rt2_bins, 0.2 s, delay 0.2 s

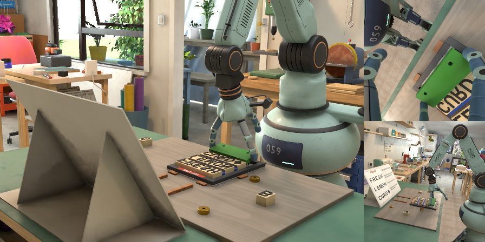R 282 3 66, -35 0 -94, 94 0 -35, 142, tips 0 -80 147, 71 40 146, -71 40 146. Base. Camera 1264 735 412, -69 -68 -23, -70 71 2

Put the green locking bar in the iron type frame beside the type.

0 128 128 127 128 121 128 20 128 128 128 127 128 128 129 128 128 128 128 128
